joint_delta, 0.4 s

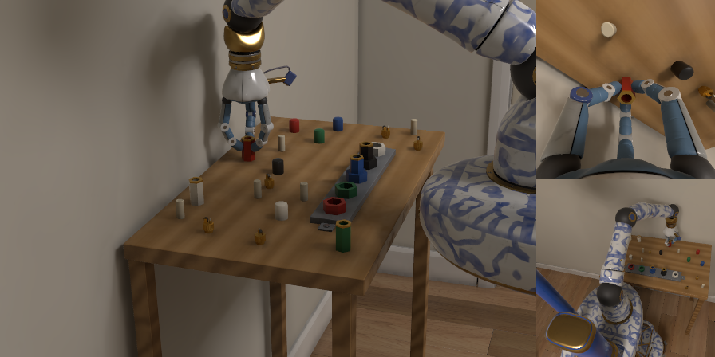R joints -4 58 -38 74 38 60 -142, 608 -169 37, 1 0 -100, -22 97 0, 17, tips 0 -16 146, 15 9 147, -14 8 146. Torso joints 510. Base. Camera -12 1306 625, 34 -86 -38, -93 -35 -3

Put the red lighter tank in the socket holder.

R425412460626496482521484t500517491i480488487m521488487 B500500500
